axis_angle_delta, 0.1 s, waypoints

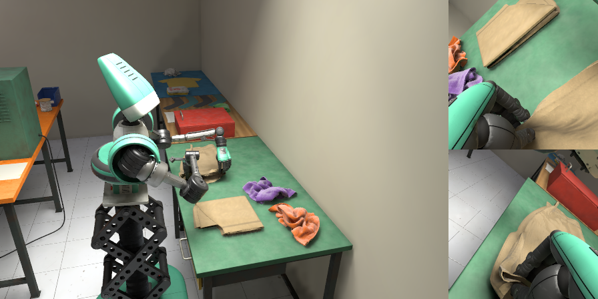R 290 270 857, -1 12 -99, 0 99 12, 0, tips 15 30 123, 21 45 124, 3 46 125, -13 47 122, -28 49 110. L 488 273 858, -1 8 -100, 0 100 8, 0, tips 17 -38 124, 22 -54 126, 2 -52 126, -13 -47 121, -28 -49 109. Base. Camera 71 -1448 1841, 22 87 -43, 97 -24 1

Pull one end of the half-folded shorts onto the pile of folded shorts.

right position: 0.1 -0.4 1.2; rotation: 0.42 0.44 -0.79 0.2; gripper: 0.0; thumb: 0.4 3.3 -1.5; index: -0.2 -1.8 -0.9; middle: 0.2 -0.8 -0.5; ring: 0.0 0.1 0.0; little: 0.0 0.0 0.0
left position: 0.1 -0.4 1.3; rotation: -0.29 -0.24 0.93 0.4; thumb: 0.3 -3.5 -1.9; index: -0.3 2.2 -1.1; middle: 0.2 1.2 -0.6; ring: 0.0 0.0 0.0; little: 0.0 0.0 0.0
base: 0.0 0.0 0.0
